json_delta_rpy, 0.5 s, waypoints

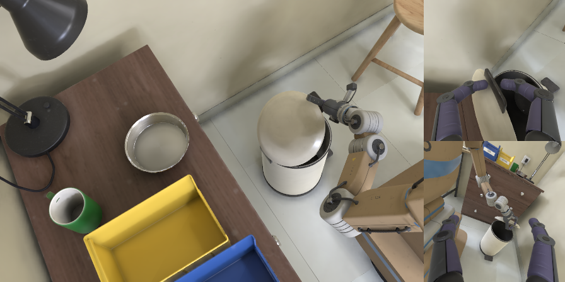R 277 -93 739, 5 97 -23, 92 5 39, 126, tips 0 -74 146, 0 74 147. L 540 207 502, 80 3 -59, -43 -67 -61, 20, tips 0 18 130, 0 -18 131. Camera 61 676 1642, 43 -9 -90, -49 -86 -15

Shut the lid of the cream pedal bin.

{"right": {"position": {"x": -0.2, "y": 0.1, "z": -0.1}, "rotation": {"roll": 0.1, "pitch": 0.0, "yaw": 0.0}}, "left": {"position": {"x": -2.4, "y": -51.1, "z": -105.8}, "rotation": {"roll": 21.1, "pitch": 5.3, "yaw": -18.9}, "index": {"index_x": 0.0, "index_y": 0.1, "index_z": -0.2}}}
